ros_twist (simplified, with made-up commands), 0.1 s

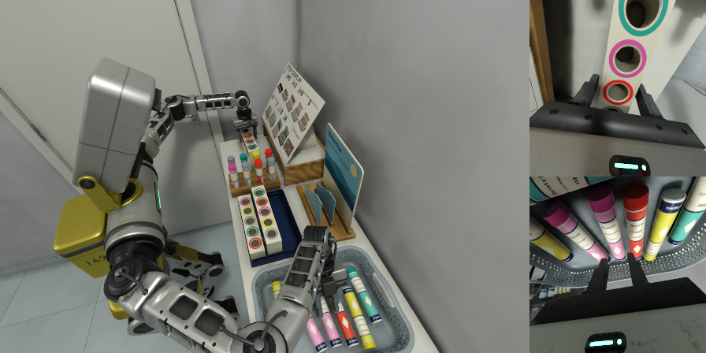R 440 -382 86, -9 -53 -85, 99 -16 0, 34. L 507 428 104, 0 0 -100, -99 12 0, 64. Base. Camera 257 -520 791, 23 67 -70, 92 -39 -8

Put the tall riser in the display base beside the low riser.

right_twist: {linear: {x: 0.000, y: 0.000, z: 0.000}, angular: {x: 0.00, y: 0.00, z: 0.00}}
right_gripper: {position: 0.034}
left_twist: {linear: {x: 0.000, y: 0.000, z: 0.000}, angular: {x: 0.00, y: 0.00, z: 0.00}}
left_gripper: {position: 0.017}
cmd_vel: {linear: {x: 0.000, y: 0.000}, angular: {z: 0.00}}
